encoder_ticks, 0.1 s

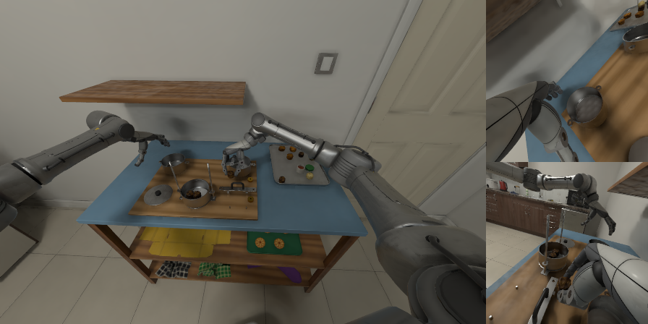R joints 62 44 -47 83 112 -72 -22, 653 -94 91, -37 22 -90, 31 95 11, 13, tips 15 29 135, 17 68 136, 7 47 72, -11 46 63. L joints 70 49 -59 76 78 -56 5, 820 227 115, 1 0 -100, -82 57 -1, 104, tips 6 32 120, 25 -134 120, 7 -133 121, -11 -135 117. Torso joints 641. Base. Head -14 38. Camera 141 -21 552, 76 -19 -62, -24 -97 0
2751,2544,1517,2998,3320,1225,1793,13,15,29,135,17,68,136,7,47,72,-11,46,63,2845,2604,1379,2910,2941,1406,2103,104,6,32,120,25,-134,120,7,-133,121,-11,-135,117,641,0,0,2048,1891,2479

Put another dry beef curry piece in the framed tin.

2799,2466,1491,2948,3302,1253,1817,0,15,36,133,18,61,134,7,47,72,-11,46,63,2845,2604,1379,2911,2941,1407,2103,104,6,33,119,25,-134,120,7,-134,120,-11,-135,117,641,0,0,2048,1891,2479
